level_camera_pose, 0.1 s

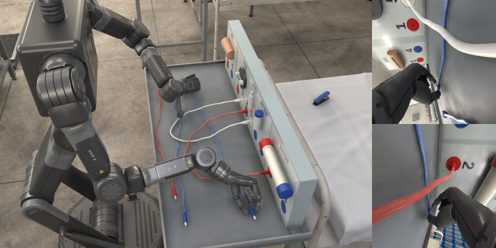R 194 1048 705, 27 58 -77, 95 -5 29, 11, tips 15 29 124, 15 65 125, 6 44 74, -10 40 66, -22 39 60. L -6 1048 1334, -20 59 78, -96 5 -29, 10, tips 15 -29 124, 15 -65 125, 7 -43 74, -10 -40 66, -21 -39 59. Base. Camera 1064, -1 69 72, 100 1 0
R548762426527558423595495529011t500500500i500500500m500500500r500500500l500500500 L498762584480559578404505471010t500500500i500500500m500500500r500500500l500500500 B500500500

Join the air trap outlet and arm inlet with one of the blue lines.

R548764426527558423595495529011m500500499l501500499 L498763584480559578404505471010r500501500l501500499
